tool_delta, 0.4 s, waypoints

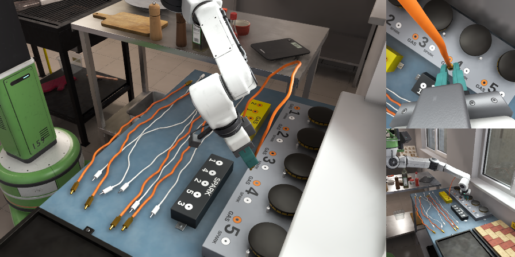R 145 586 635, 48 87 8, 26 -5 -96, 13. Base. Camera 721, 0 61 79, 100 -1 0

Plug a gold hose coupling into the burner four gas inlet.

R493494555501516509487 B500500500
